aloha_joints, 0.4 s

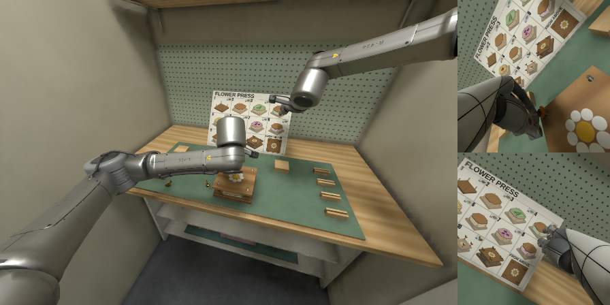R joints 127 59 -124 90 -98 45 -100, 731 -210 187, 22 5 -97, 94 -26 20, 36, tips 31 105 101, 28 155 104, 5 160 117, -19 156 106. L joints 74 31 -63 116 38 -111 69, 630 32 80, 10 31 -95, -99 15 -6, 0, tips 19 -46 122, 20 -60 124, 7 -48 68, -11 -47 60. Torso joints 517. Base. Head 1 34. Camera 141 1 456, 83 1 -56, 1 -100 0
[1.285, 0.540, -1.091, 2.018, 0.663, -1.937, 1.205, 0.00, 0.019, -0.046, 0.122, 0.020, -0.060, 0.124, 0.007, -0.048, 0.068, -0.011, -0.047, 0.060, 2.218, 1.021, -2.169, 1.574, -1.703, 0.787, -1.748, 0.35, 0.031, 0.105, 0.101, 0.028, 0.155, 0.104, 0.005, 0.160, 0.117, -0.019, 0.156, 0.106, 0.517, 0.000, 0.000, 0.000, 0.013, 0.591]

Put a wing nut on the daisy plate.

[1.310, 0.564, -1.148, 2.027, 0.686, -1.896, 1.252, 0.00, 0.020, -0.053, 0.119, 0.021, -0.051, 0.119, 0.007, -0.048, 0.068, -0.011, -0.047, 0.060, 2.217, 1.021, -2.169, 1.573, -1.703, 0.787, -1.749, 0.37, 0.030, 0.105, 0.101, 0.029, 0.155, 0.104, 0.005, 0.166, 0.110, -0.019, 0.156, 0.106, 0.517, 0.000, 0.000, 0.000, 0.013, 0.591]
